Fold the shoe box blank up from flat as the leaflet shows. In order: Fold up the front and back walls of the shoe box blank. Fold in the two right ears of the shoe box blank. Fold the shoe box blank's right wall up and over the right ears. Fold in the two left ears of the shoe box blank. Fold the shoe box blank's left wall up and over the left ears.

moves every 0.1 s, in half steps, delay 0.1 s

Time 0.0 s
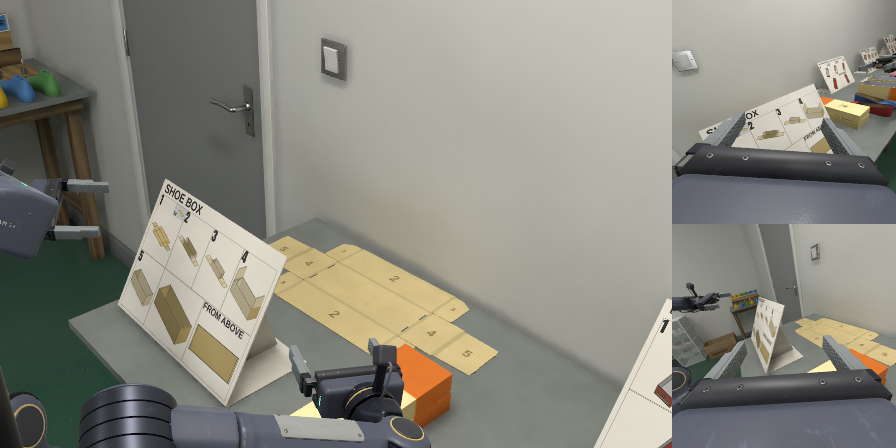C529 R498664458468509594594512531110e449629378 L393654544599507511509525404110e338630462

hold
R500496500 L500496500
R500490500e500490500 L500490500e500490500
R499480498e500480500 L499480498e500480500
R499470498e500468500 L499470498e500468500
R500462497e500462500 L500462497e500462500
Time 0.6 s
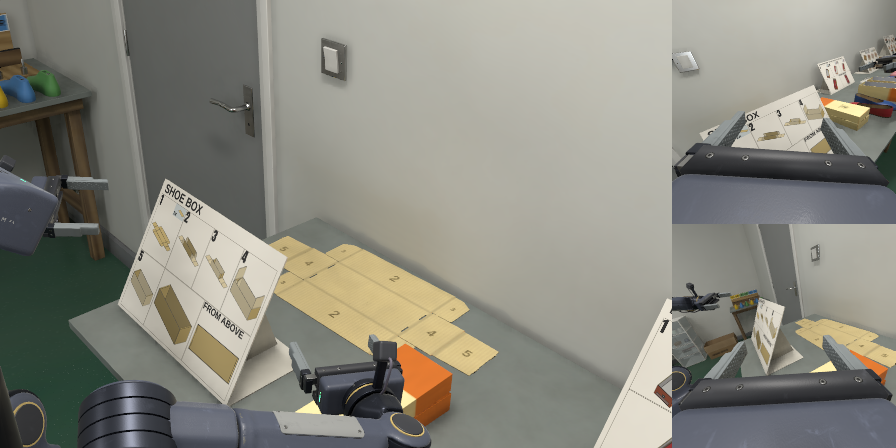C529 R498661458468509594594512531110e449626378 L393652544599507511509525404110e338627462

R502454499e500458500 L502454499e500458500
R500444500e496456498 L500444500e500456497
R499446498e496456498 L500446500e499456498
R499454498e500456500 L499454498e499456498
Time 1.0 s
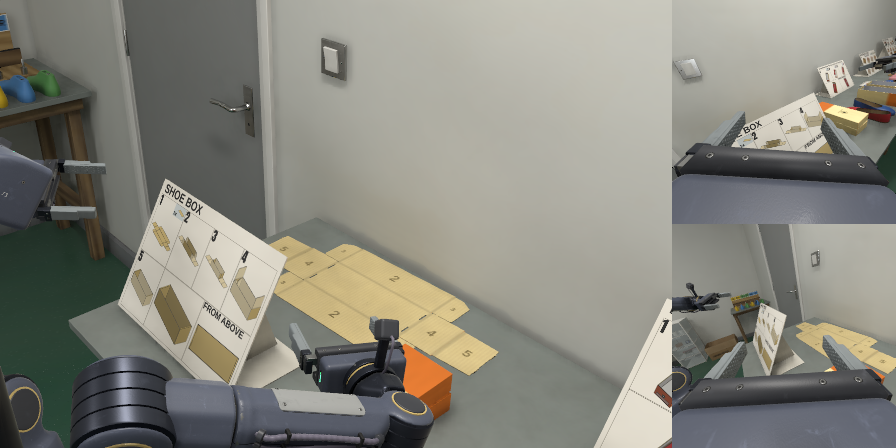C529 R498651458468509594594512531110e449617378 L393641544599507511508525404110e338618462

R500456500e500456500 L499454498e500456500
R500456500e501456502 L499454498e500456500
R499458498e500458500 L500458500e500458500
R499456498e500458500 L500456500e500458500
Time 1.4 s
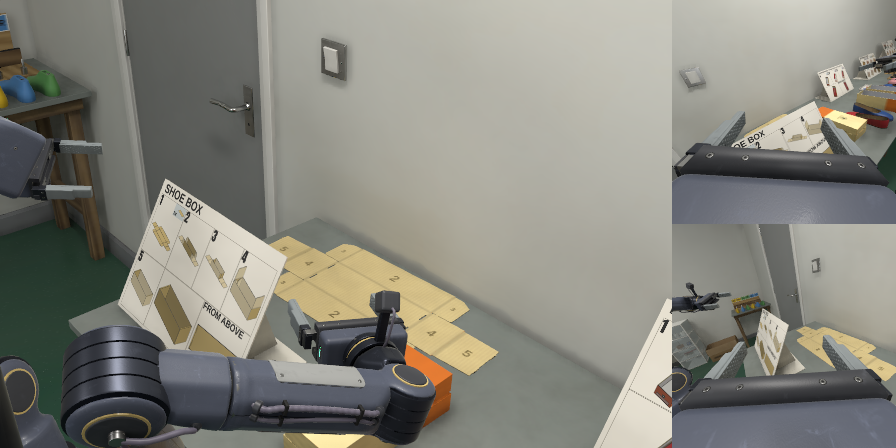C529 R498642458468509594594512531110e449608378 L393632544599507511508525404110e338609462

R500456500e500458500 L500456500e500456500
R502458499e501458502 L499458498e500458500
R502460499e503458500 L499460498e500458500
R499456498e500458500 L500456497e500456500
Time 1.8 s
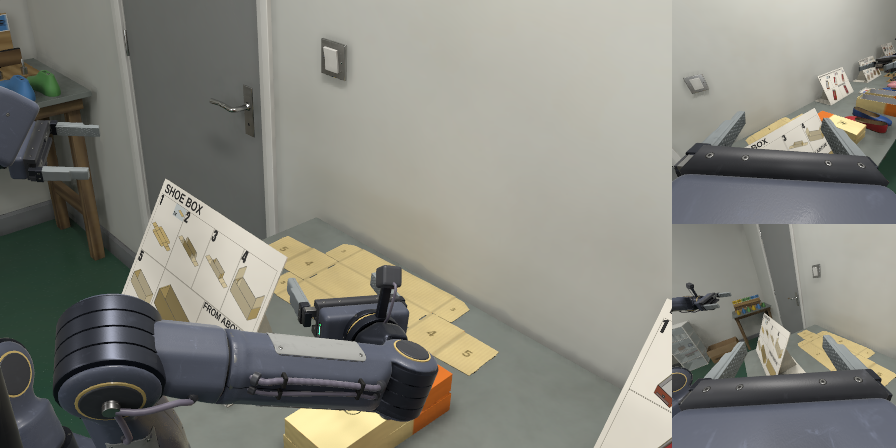C529 R498635458468509594594512531110e449602378 L393625544599507511509525404110e338602462

R499458498e500456500 L502456499e500456500
R499456498e500456500 L500456500e500456500
R500454500e500456500 L500454500e500456500
R500456500e500456500 L499456498e500456500
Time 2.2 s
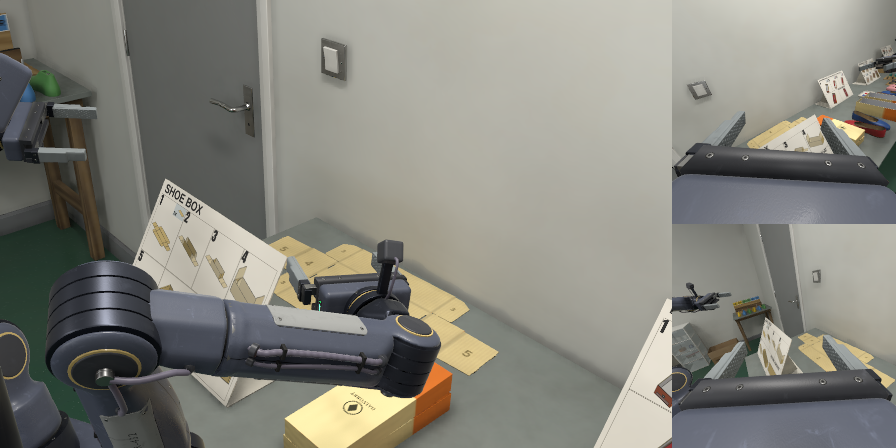C529 R498625458468509594594512531110e449590378 L393615544599507511509525404110e338591462

R499456498e500456500 L499456498e500456500
R500458497e500456500 L499458498e500456500
R499456498e500456500 L500456500e500456500
R500456500e500456500 L500456500e500456500
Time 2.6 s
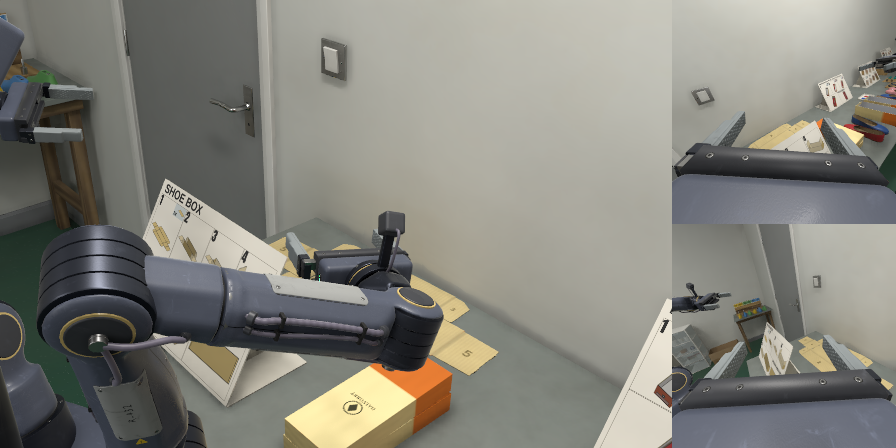C529 R498616458468509594594512531110e449581378 L393606544599507511509525404110e338582462

R500456500e500456500 L499456498e500456500
R500456500e500456500 L500456497e500456500
R499456498e500456500 L500456497e500456500
R499460498e503456500 L500458500e501456502
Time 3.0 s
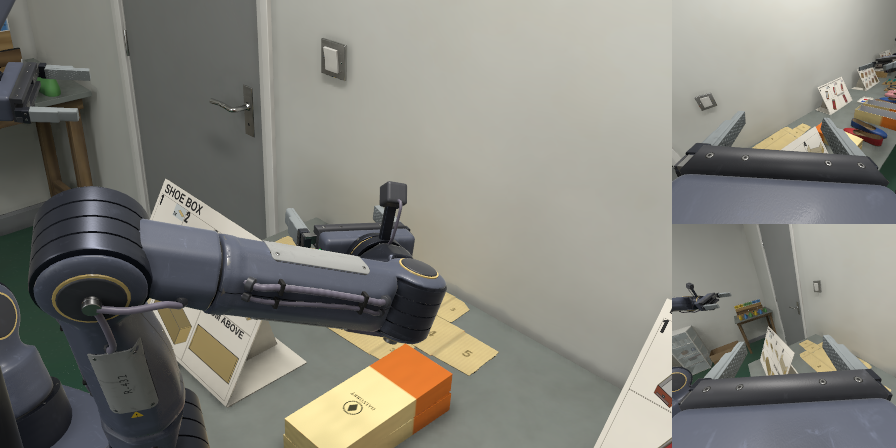C529 R498608458468509594594512531110e449575378 L393598544599507511509525404110e338576462

R500468497e504456502 L500468500e501456504
R502478499e504468502 L500478500e500468503
R500488500e501484502 L499488498e500484500
hold
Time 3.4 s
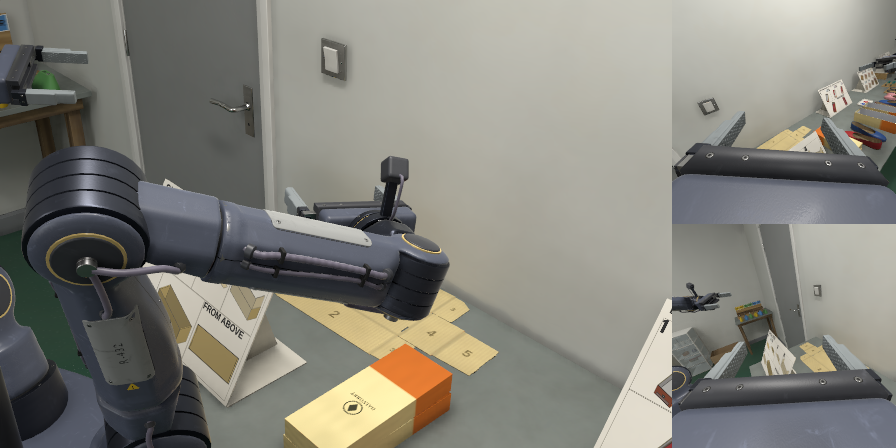C529 R499601458468509594594512531110e449566378 L393591544599507511509525404110e338567462

hold
hold
hold
B501501499
B507504494
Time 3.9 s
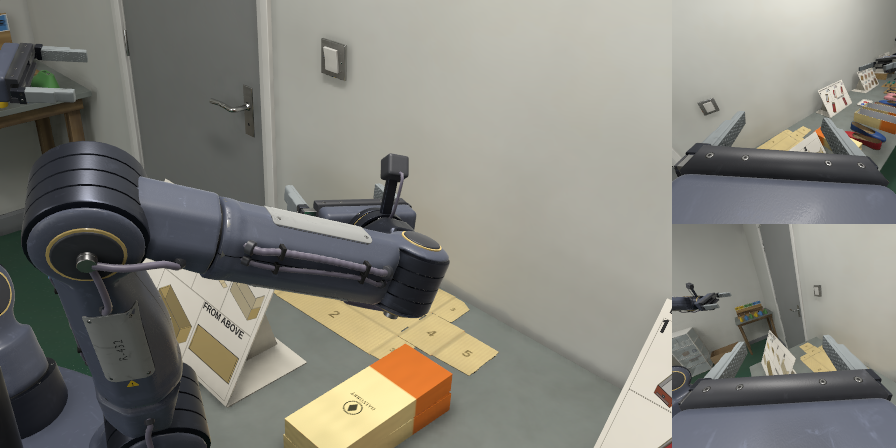C529 R498601458468509594594512531110e449566378 L393591544599507511509525404110e338567462

L500498500 B518511485
B531518475
B542525467
B550529461
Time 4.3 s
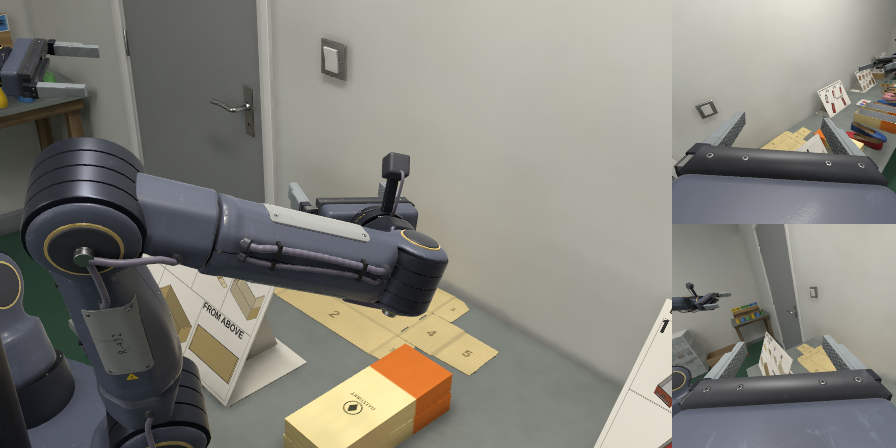C529 R501601462473508596596512526110e448566388 L400591553600507506504525403110e342567479

B556531457
B557531455
R503500500 B554530457
B549528461
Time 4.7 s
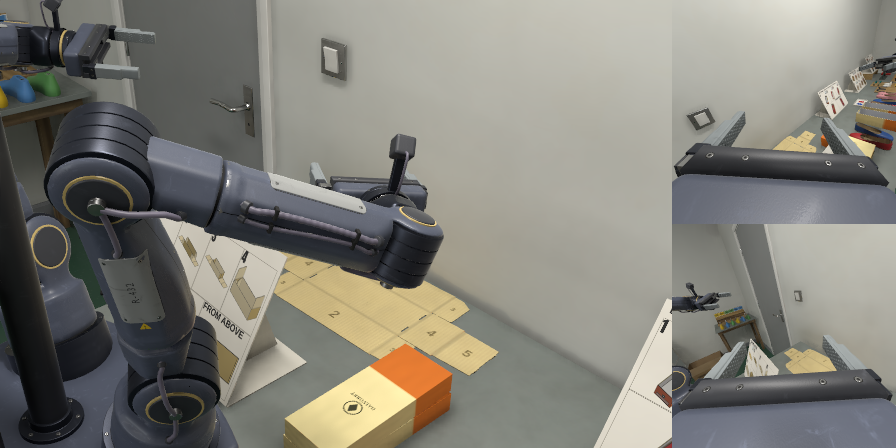C529 R509601476485509598598512514110e447566408 L420591579600507494492525403110e353567511

B541523468
B529517477
B516510487
hold
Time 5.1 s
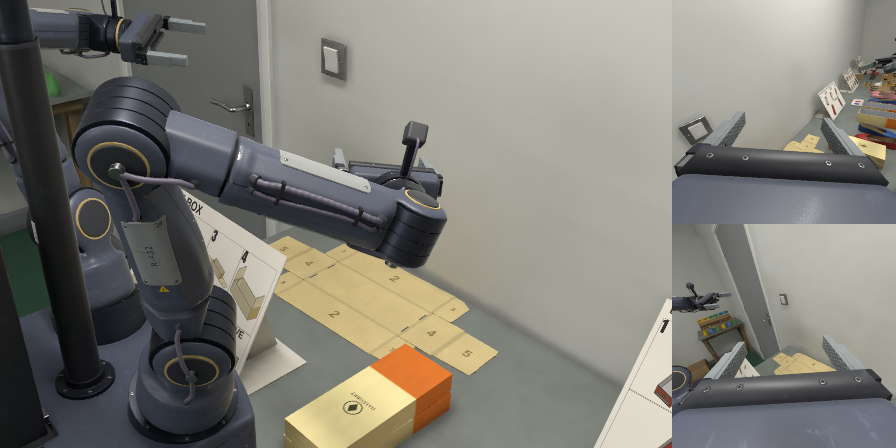C529 R515601484493509599599513506110e447566419 L435591594599507485484525404110e361567528

hold
hold
hold
hold
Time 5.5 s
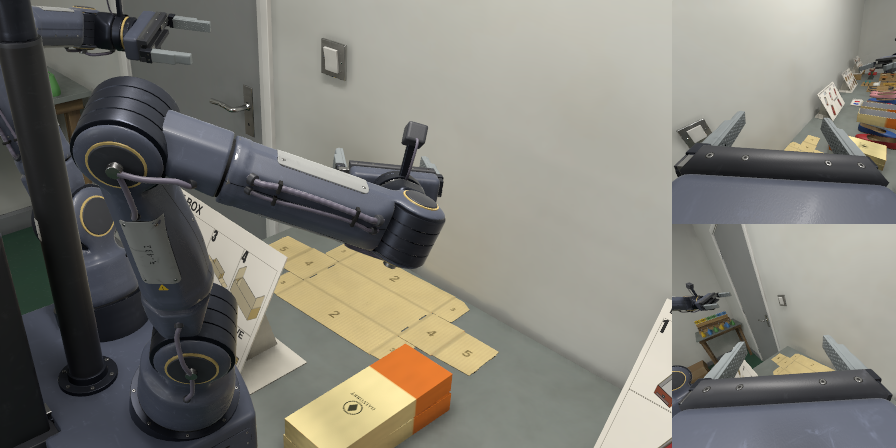C529 R515601484493509599599512506110e447566419 L435591593599507485484525405110e361567529

hold
hold
R524516508494496501500 L515518513500502507500
R549534521487492501500 L532542531499504514500
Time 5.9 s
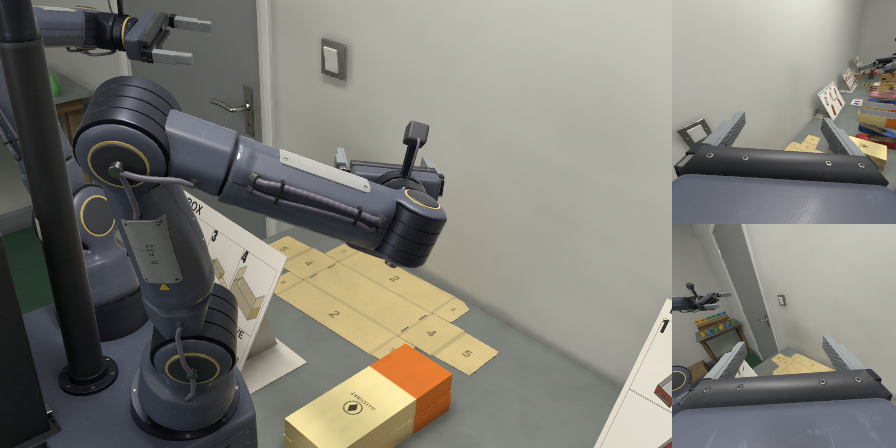C529 R515601484493509599599512506110e450566419 L435591594599507485484525405110e362567530

R571552535483488500500 L550562544497504520500
R575560543483486500500 L555572547498506523500
R573568549482486497500 L554576545498506523500
R567572551482486497500 L552580543501508523500
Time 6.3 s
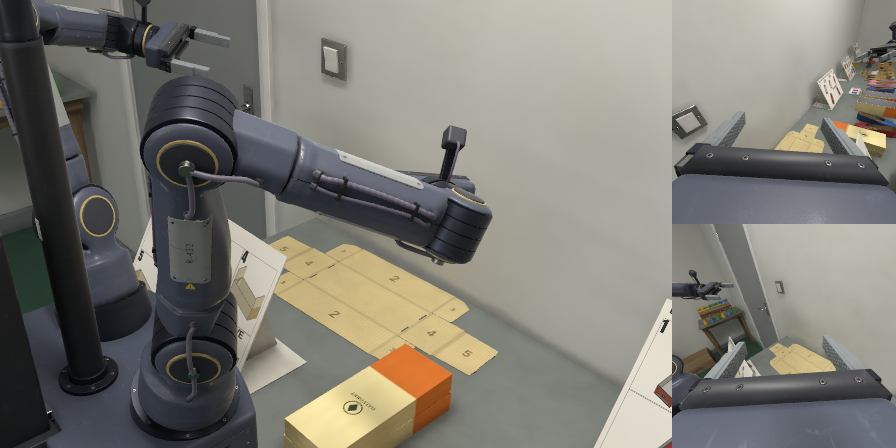C529 R529612491484520597598514513110e472567422 L445604603596521481476521405110e370567544

R560574554481486496500 L552582538501508523500
R555576557481486496500 L553584536501508523500
R546578559484488495500 L550584529500508520500
R541580562485486494500 L550586527502508521500
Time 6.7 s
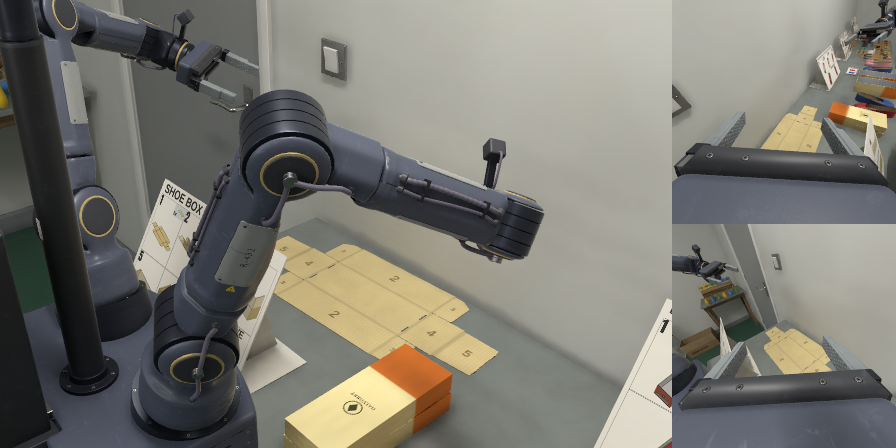C529 R542627503475533591597513522110e493574428 L456621611590536475468516407110e381571559

R534582565486486492500 L548588523503508520500
R530582564484486491500 L547588520503508520500
R523584564484486491500 L547590514501510518500
R517584565486486492500 L546590511503510517500
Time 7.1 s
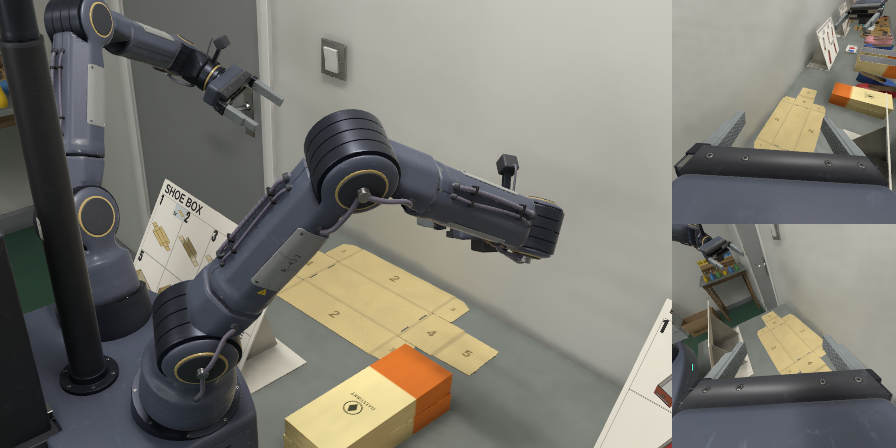C529 R549645517467544584594511531110e508583438 L467640616582549470460512409110e392578570

R512586565486486492500 L545592510504510515500
R507586565487486491500 L542592506504510515500
R500590567488484489500 L542594501504512515500
R497588565488484489500 L540592497504510515500
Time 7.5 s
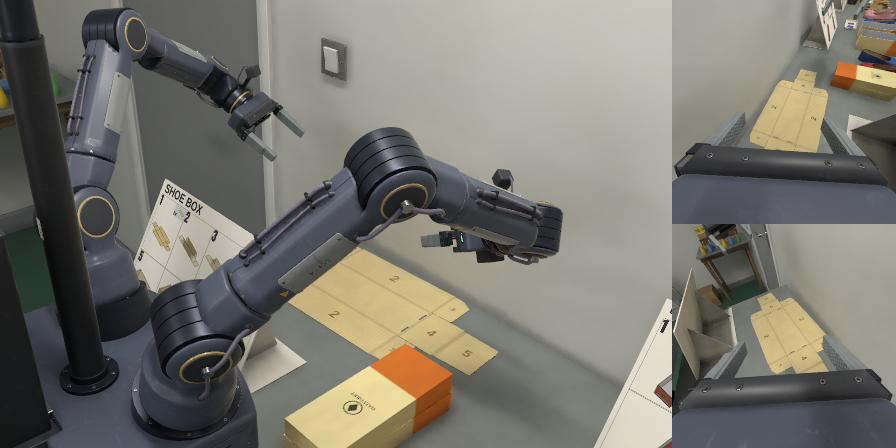C529 R552663531461554575591509540110e518593451 L476659618573558465451509413110e403587579

R493588564488484489500 L539594494504510515500
R488586563490484490500 L539594491505512514500
R481588563490484490500 L537596487503512512500
R478588561491484488500 L536594484503512512500
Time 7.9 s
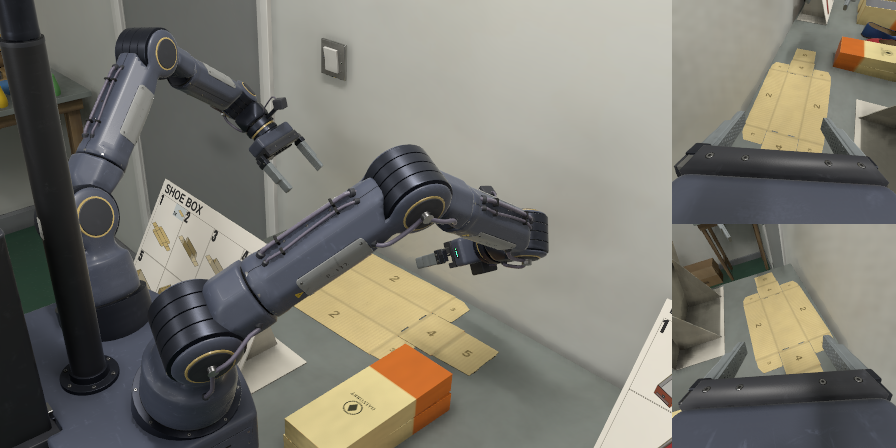C529 R550682544457562565586507551110e523605465 L485679616564566460443505418110e414597585

R475590558491484488500 L533594482505512511500
R471588556491484488500 L531594478505512511500
R465588554492484487500 L529594474505512511500
R462584552494484488500 L528592471504510508500
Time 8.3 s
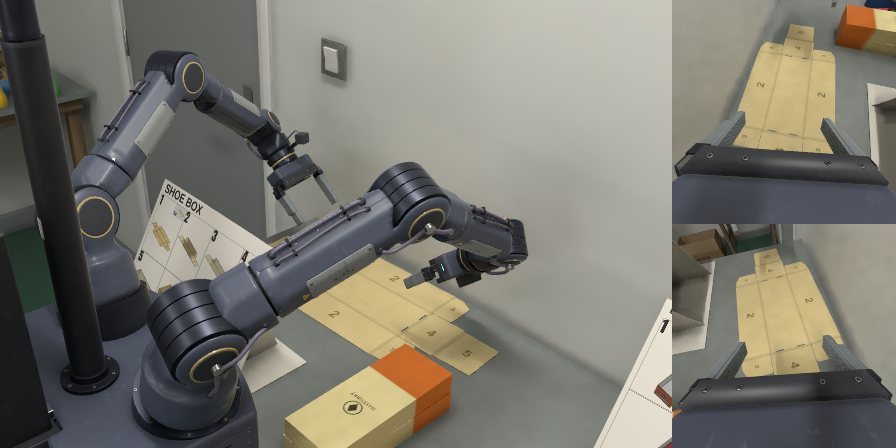C529 R546698555455569557580504559110e524615476 L491696613555571457437503423110e422607587

R461582546494484488500 L524588471504510508500
R466570540494486491500 L519574474504510508500e544554498
R470552528496490492500 L515556479504508505500e534542495
R476538519498492493500 L511540481502506504500e525534496
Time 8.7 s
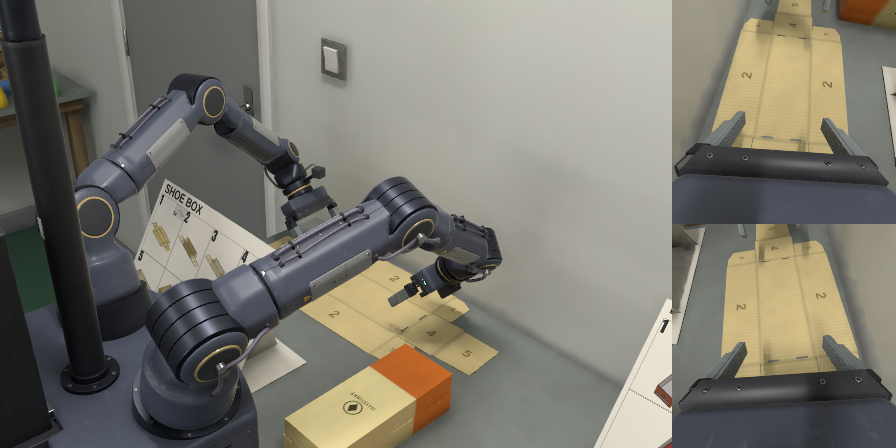C529 R538716566454575547573501569110e521628490 L497716608547576454430500429110e433620588

R488520509 L504522488e514520498
hold
R500498497 L498498499
hold
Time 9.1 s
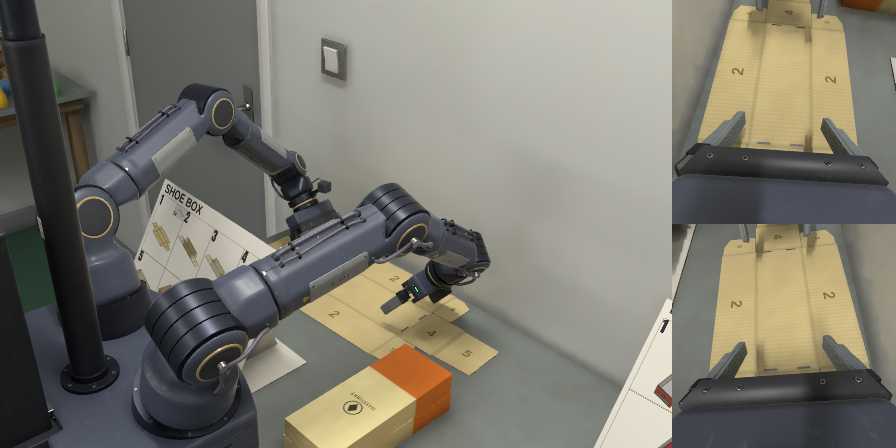C529 R536720568455577546571500571110e520630491 L498720606545577454429500430110e435622587

hold
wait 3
R498496496 L498496496
hold
hold
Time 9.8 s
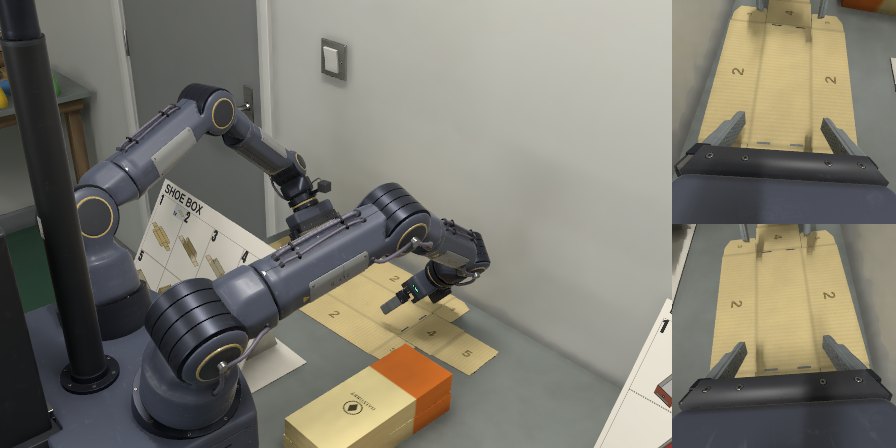C529 R535720568455577546571500570110e520629491 L498720606545577454429500430110e435622587

R498498499 L498498499
hold
R500510500 L500510500
R503532500 L503532500
R503544500 L503544500
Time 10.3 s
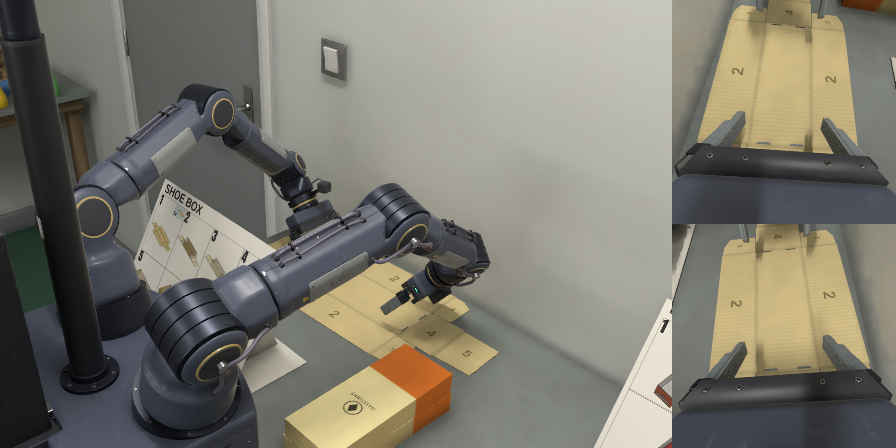C529 R536723568455577546571500570110e521632492 L498723606545577454429500430110e435624588

R501540498 L501540498
R500528497 L500526497
R498518496 L500518497
R498512499 L498512499
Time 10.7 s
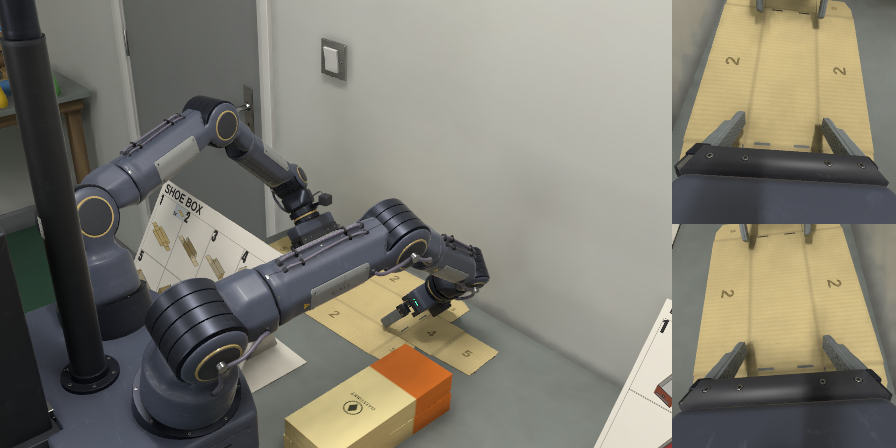C529 R536729568455577546571500571110e521638493 L498729606545577454429499430110e436629589

R498508499 L498508499
L498504499
hold
hold
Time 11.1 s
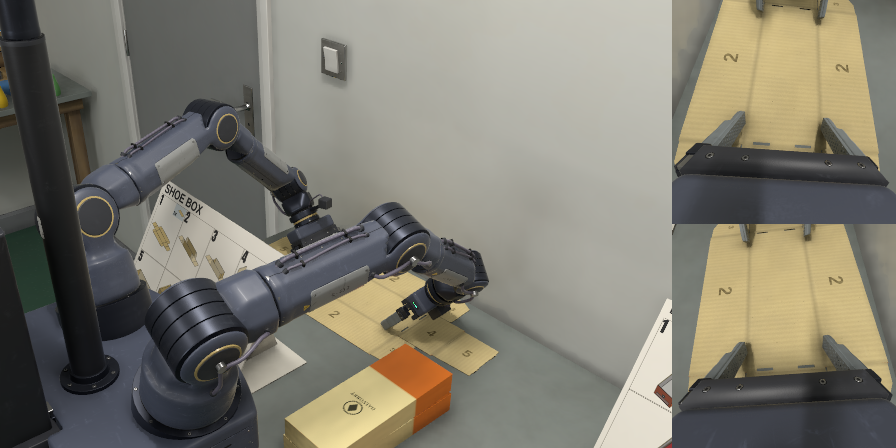C529 R536730568455576546571500570110e521639493 L498731606545577454429500430110e436631589

hold
R493502492 L493500492500498500500
R488502486500498500500 L485502484
R478502476500496500500 L474502471500496500500
R471502469500494500500 L466502462
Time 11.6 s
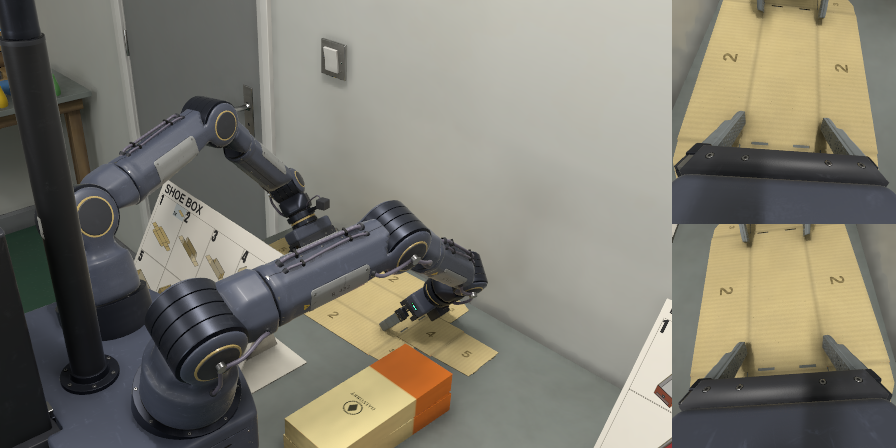C529 R534730566454576545570500571110e522637492 L496730604546576455430500429110e434627589

R464502461500494500500 L460502453500496500500
R462502457500494500500 L456502448500494500500
R464502458 L457502451502494501500
R466502462500496500500 L460502456502496501500
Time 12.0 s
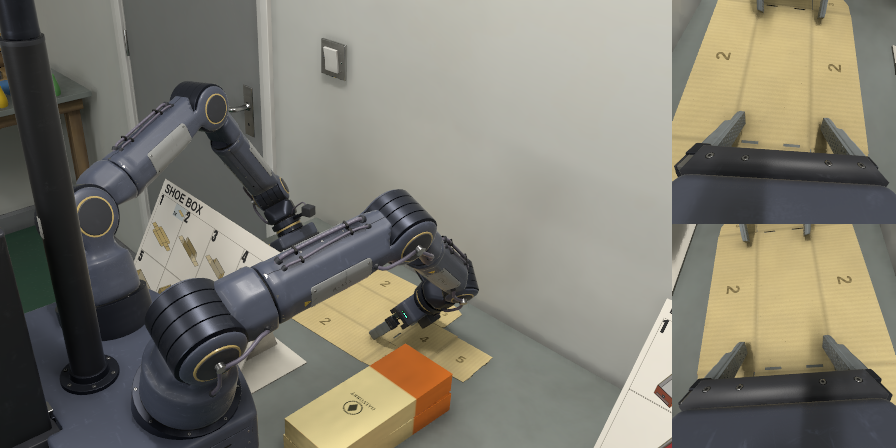C529 R528731559453576544568500573110e523631489 L489730596548576456432500426110e431621590

R474502471500496500500 L470502466
R481502481500496500500 L482502477500498500500
L491502488
R494502495
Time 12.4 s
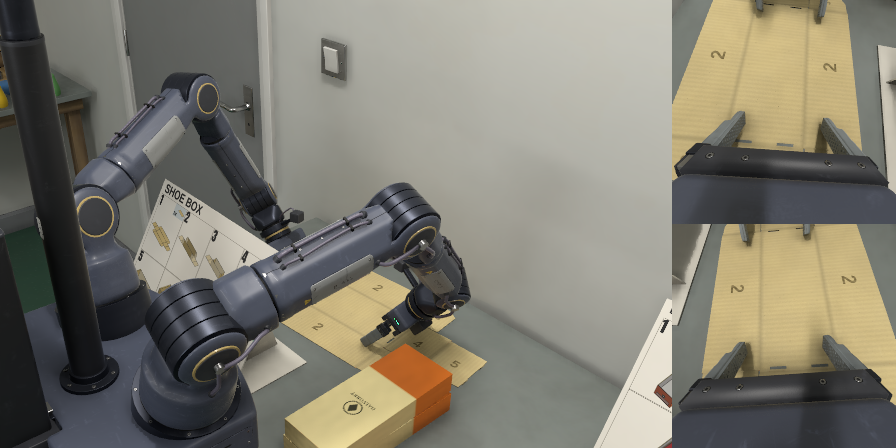C529 R524731554452576543566500575110e523627486 L483731590548576457434500425110e427617590

hold
hold
R505482521 L514492498
R512460544 L530480500
R519436566503502500500 L546470501
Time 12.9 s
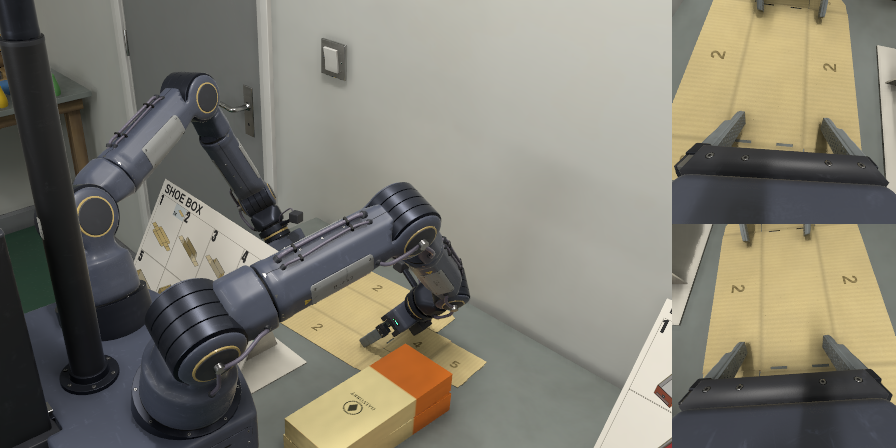C529 R524729557451576543566500575110e522626488 L485730590548576457434500425110e428616589

R516428569 L552466503499502502500
R507422575503502500500 L556468504
R491426570 L558472503
R458440551504502498500 L558474503
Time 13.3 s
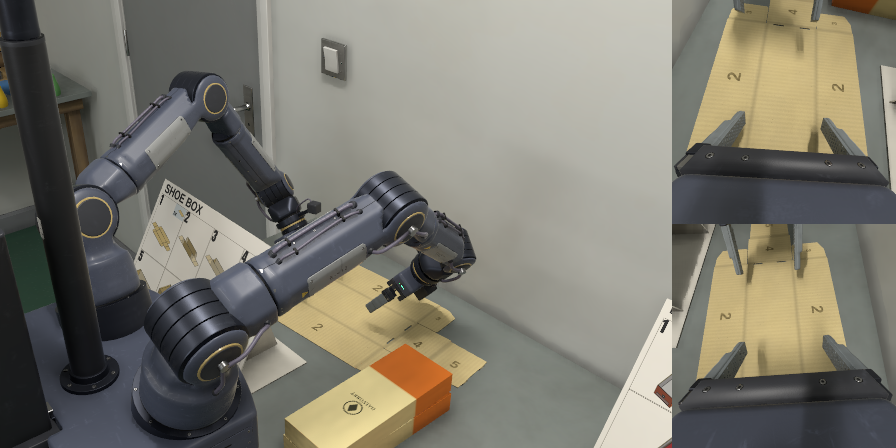C529 R527714571452576544567499574110e517624494 L496724591547577456433499426110e434615585

R427462521 L558478503500500500500
R408492490 L558482503499500502500
R408516467501500498500 L560488502
R409532451 L562492503
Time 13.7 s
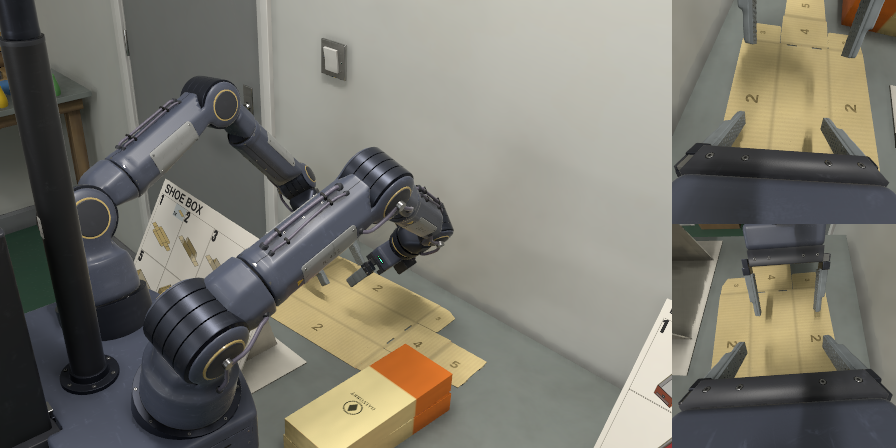C529 R512709574453576545567498574110e513613493 L508720592546577456433497426110e441618581

R416536449501500498500 L560496502498502499500
R425538450 L556500501
R434534454498500499500 L550502502
R450526463 L539502501500500500500
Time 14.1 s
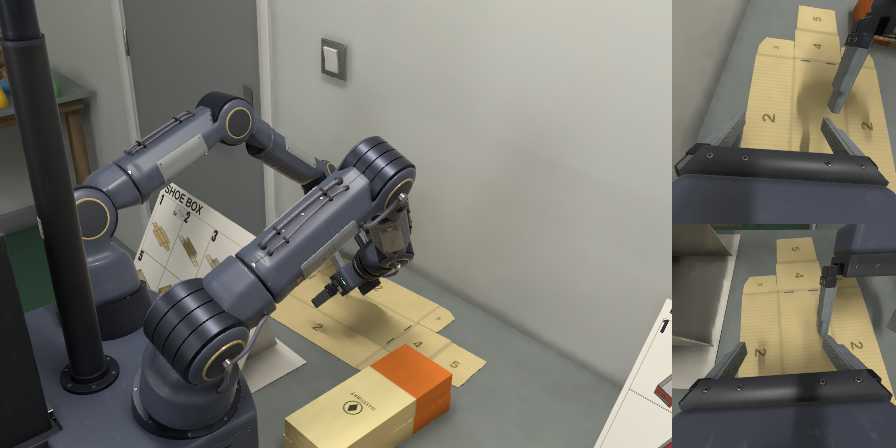C529 R497716566454576546568496574110e514610490 L519719592546576454432497426110e445625580

R464520471 L526502502
R480510483 L513502499
hold
hold
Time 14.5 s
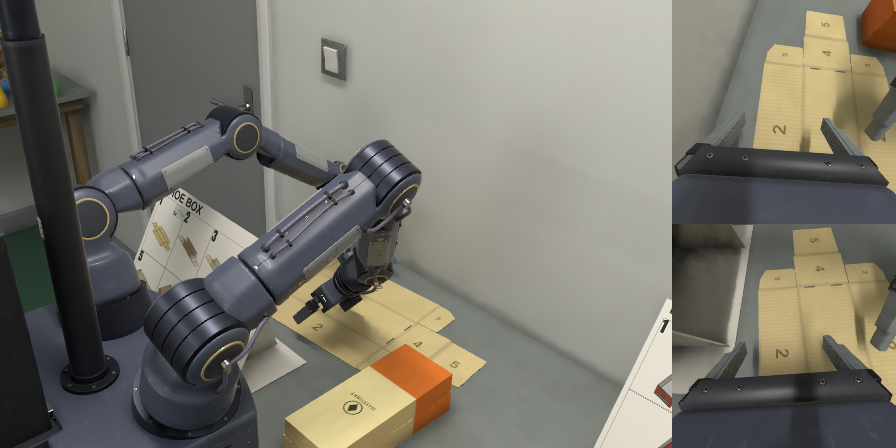C529 R490720560454577545568497574110e515611488 L525720593545576454432496427110e449630578

hold
R498520499 L498518499
R497538498 L497538498
R497544498 L497544498
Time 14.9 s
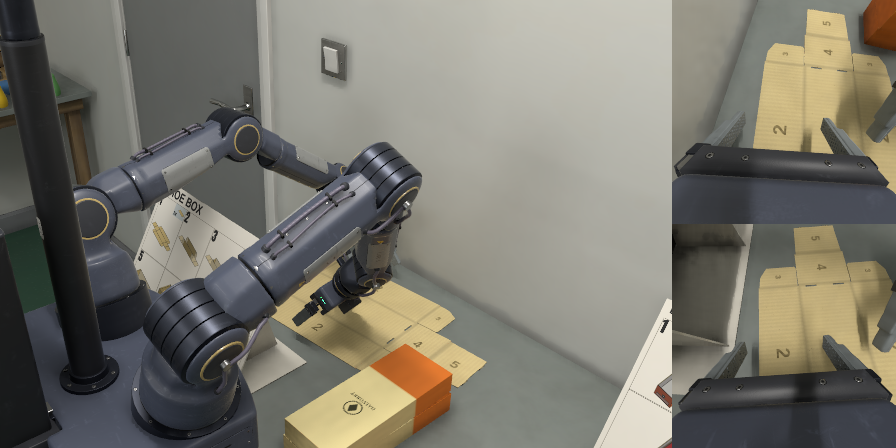C529 R489723560454577545568497574110e516612488 L525723593546576454432497427110e449631578

R500532500 L498532499
R498524499 L498522499
R498516499 L498516499
R500510497 L498510499
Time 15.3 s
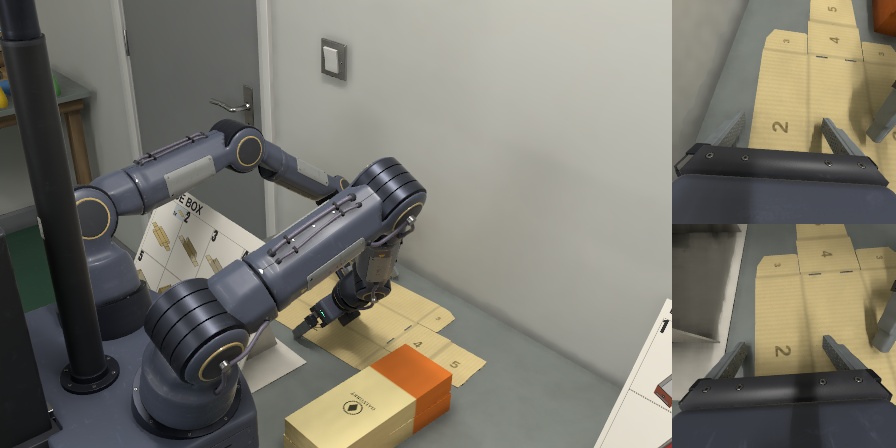C529 R489730560454577545568497574110e518619490 L525730593546576454432497427110e449638579

R500506497 L497506498
R498504499 L500502497
hold
hold
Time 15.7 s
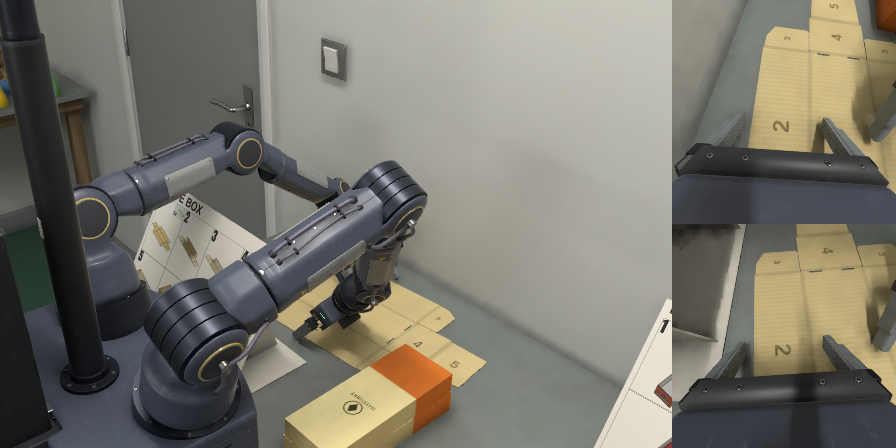C529 R489731560454576545568497574110e518620490 L525731593546576455432497426110e449639579

R502500501 L496500495
R505498504 L494498491
R508498506 L492498487
R507498508 L491498486
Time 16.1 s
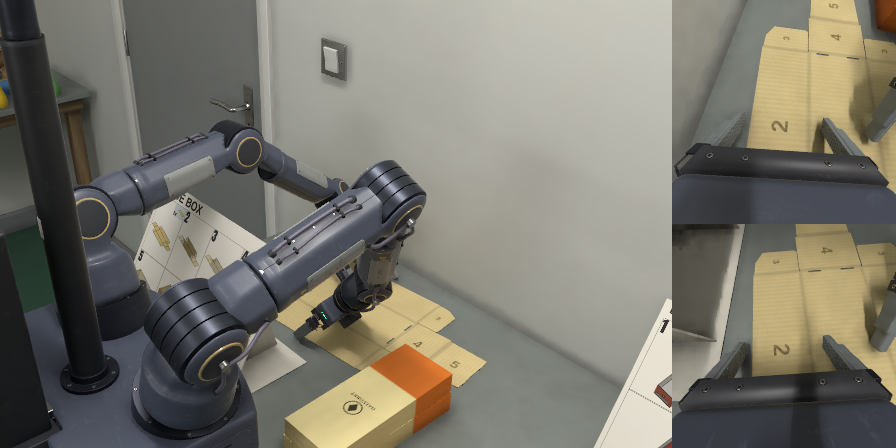C529 R490731560454577545568497574110e518620490 L525731592546576455432497426110e449638579

R507500508 L489500487
R507500508 L490500490
R506498505 L492500491
hold
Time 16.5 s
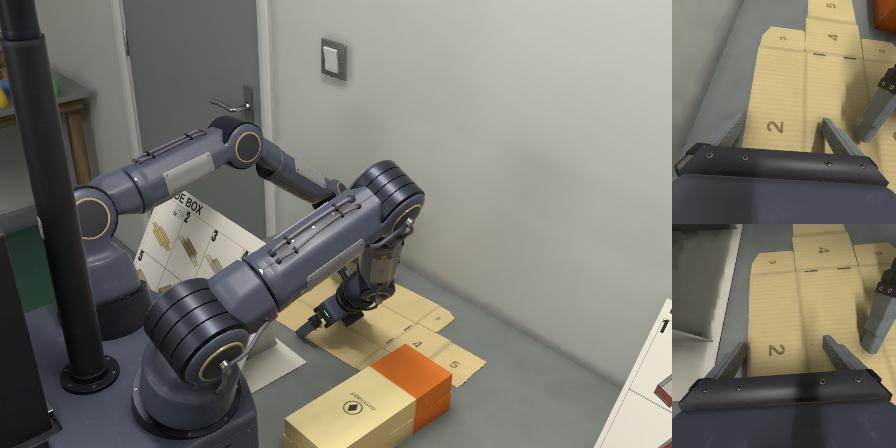C529 R491731561453576544567498574110e517620492 L524731591547576455433498426110e449635579

R506496505501502498500 L494498491500502500500
R508494506500502500500 L494496491
R508494506497502500500 L494494491501502498500
R508494506497502500500 L493496492504500498500
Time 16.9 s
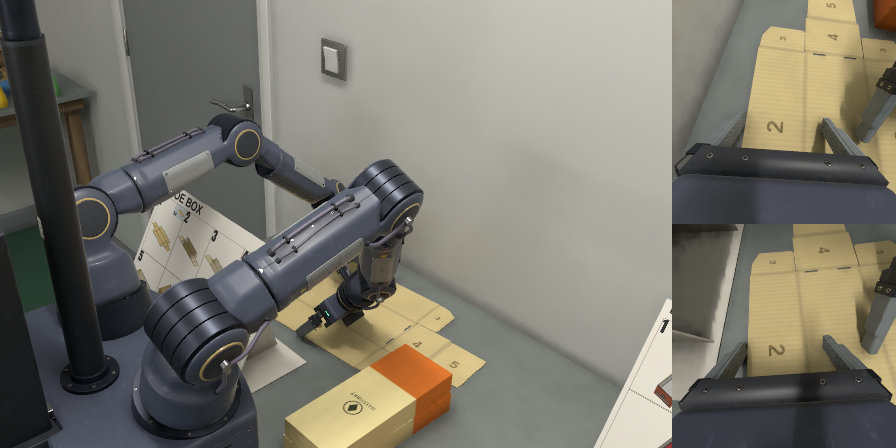C529 R491730561452576543567501574110e517620492 L524730591548576457432500426110e448634579

R508492506496502502500 L492496491505500496500e502488497
R509490504495502504500 L493494490505502496500
R508488506492502507500 L493492490508502493500
R508488506491502508500 L494490491509502492500
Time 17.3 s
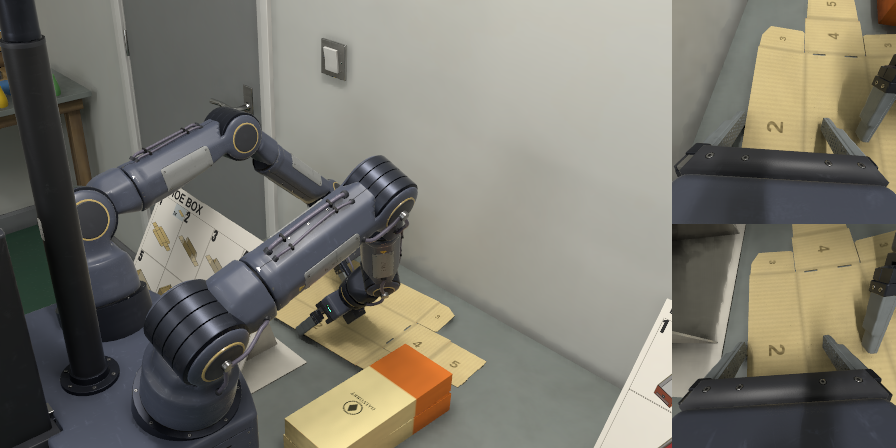C529 R491729561448576539567508574110e514620494 L523729591551577461433507426110e447630579

R508488506490502510500 L493490490510502490500
R507486508490502510500 L493490490511502488500
R507486508488502509500 L493490490511502488500
R508490506490502507500 L493492490509502492500
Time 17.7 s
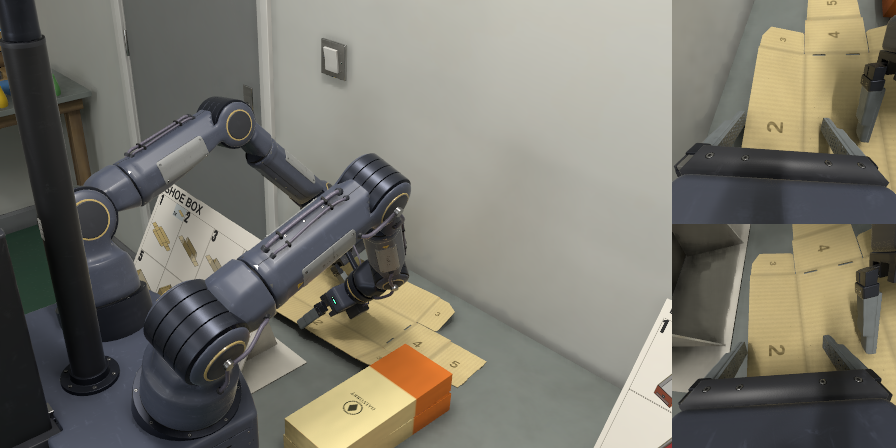C529 R491727562442575532566520573110e512620498 L523727590558575468434520427110e444625581

R506496505500502500500 L495496494501502498500
R504502501509502492500 L496504495492502507500
R504506501515502486500 L496508495486502512500
R503506500515502486500 L498510493485502514500
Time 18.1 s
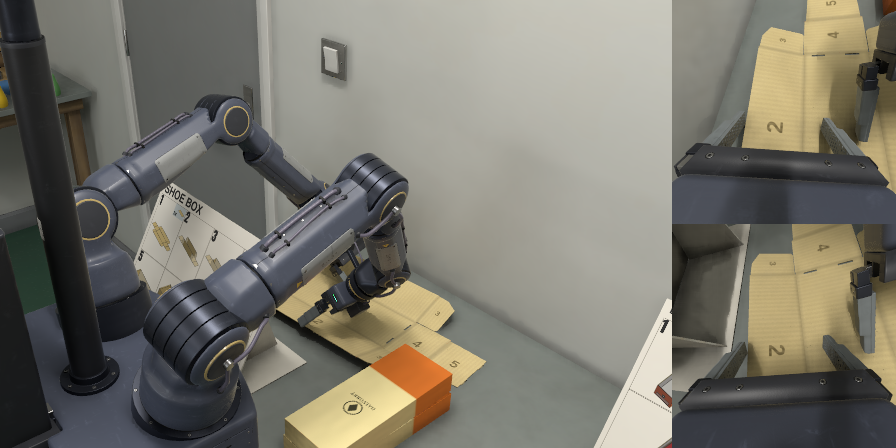C529 R491727562443575533566518573110e512620498 L523727590557575467434518428110e444625581

R504504501510502490500 L496508495490500510500
L496506492495500506500
hold
hold
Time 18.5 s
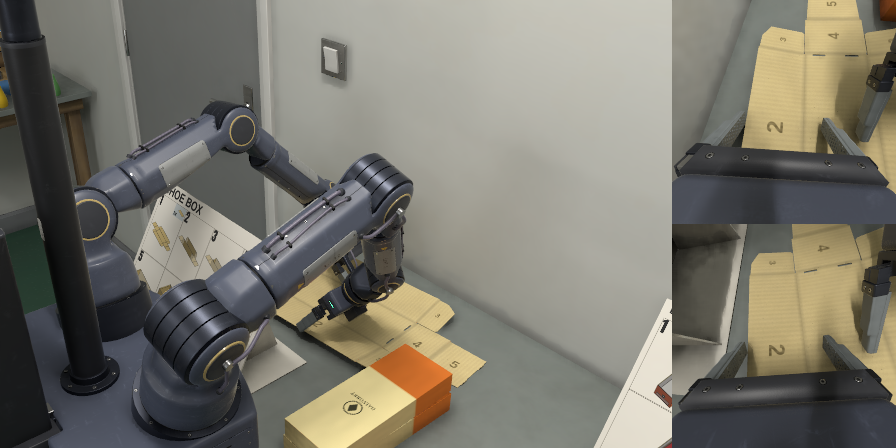C529 R491729562447576537567512573110e514620496 L523728591553576463433511426110e446628579

R498498499506502495500 L498502499494502505500
R494502491512502491500 L501504506488502509500
R495504484514500488500 L499506512487500511500
R501506478514500488500 L495504516487500511500
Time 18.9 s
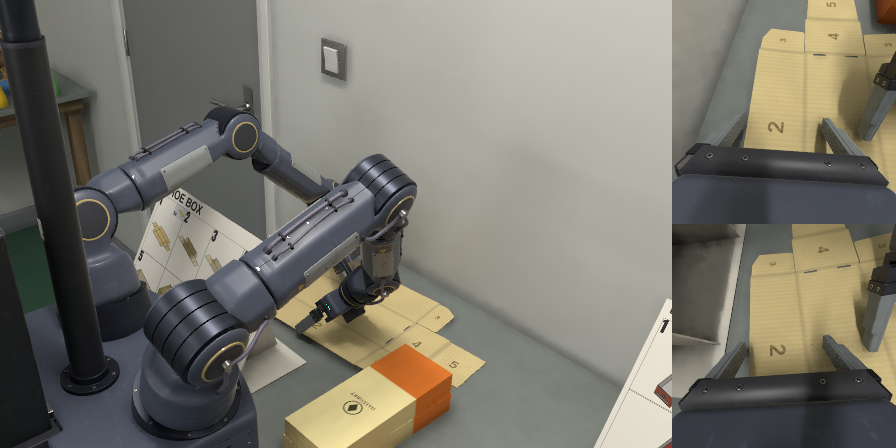C529 R491729561450576541568505573110e515619494 L523729591550576459432505427110e448631579

R506504485510500490500 L489504512490500510500
R512504491506500495500 L486504505
R510500500502500497500 L487500498499500502500
R509498504 L488498493
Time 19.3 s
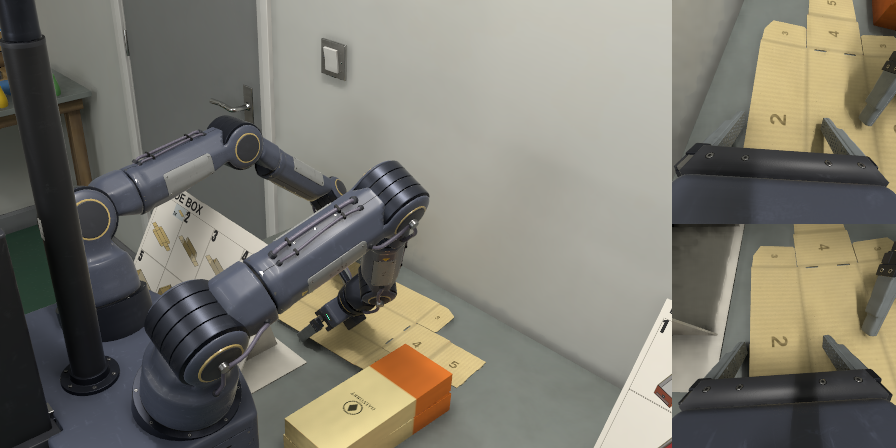C529 R492730558454576546568497573110e519619489 L521730593546577455432497426110e448636580

R505494506 L492494491
R504492505 L494492491
R505486506 L493486490
R508480506 L491482488
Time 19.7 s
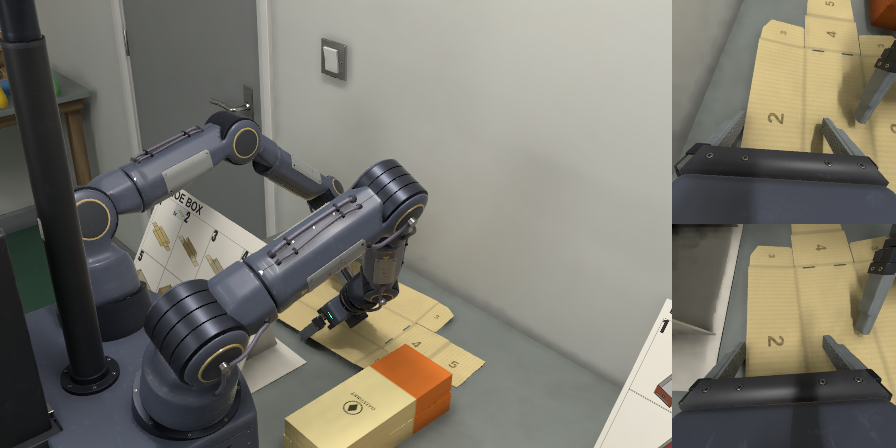C529 R493729559454577545567497574110e518619489 L520729593546577456433498426110e447633580

R510474507 L492476487
R510472510 L491476486
R513468512 L487472483
R514464515 L485470479
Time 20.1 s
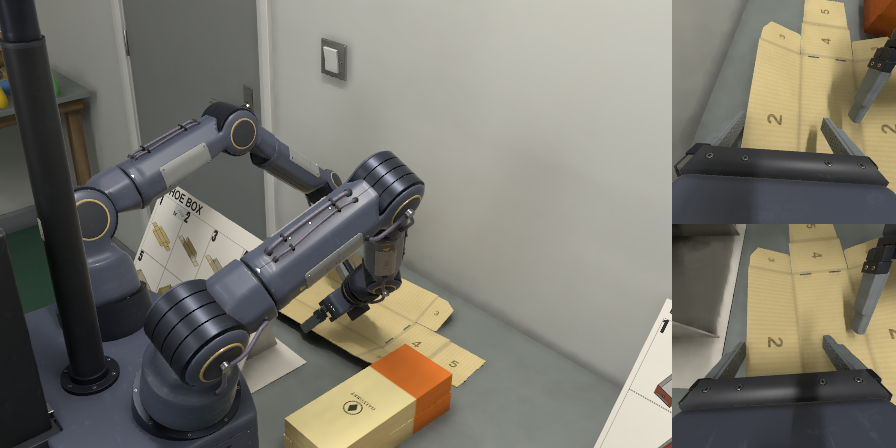C529 R494724560453577544567498574110e516615489 L519724592547577456433498426110e446627579

R517464517 L483466475
R520464520 L480466473496502502500
R525464526506502495500 L475466469494502505500
R529464528509502492500 L473468465491502508500
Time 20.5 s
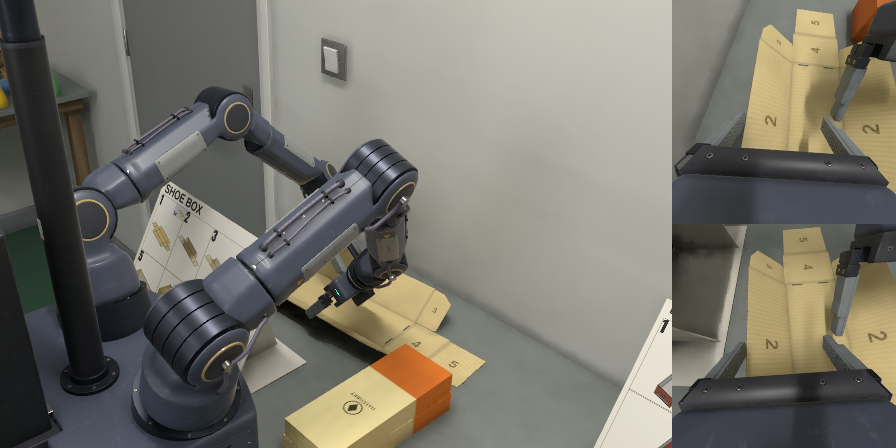C529 R497717563454577545567497574110e514610489 L516716589546577455433497426110e444618578

R532466534515502486500 L470470460486502512500
R533470536517502483500 L468476459481502516500
R529478531516500485500 L469480465481502516500
R528484530515500486500 L470486466485502514500
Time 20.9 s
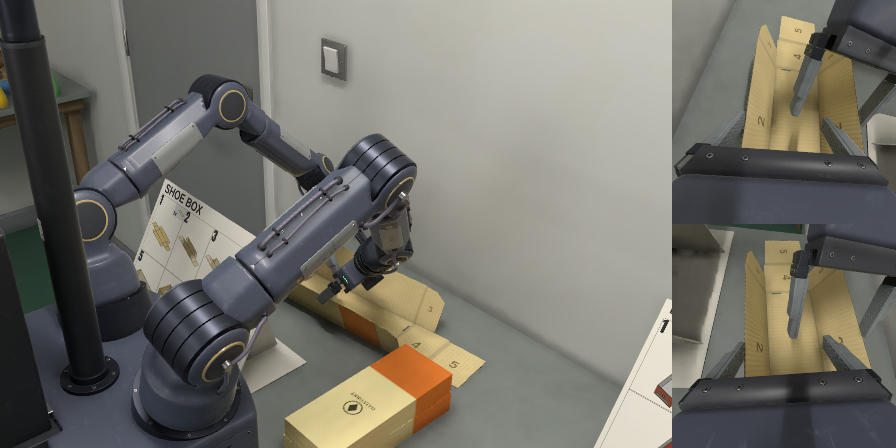C529 R503711570461576552566484573110e514608488 L510711582539575447434483427110e443614577

R526492529514500488500 L472490467489502512500
R524498528512502491500 L472496467491502508500e504490491
R527504527 L471504469494500505500
R526508529 L471510469
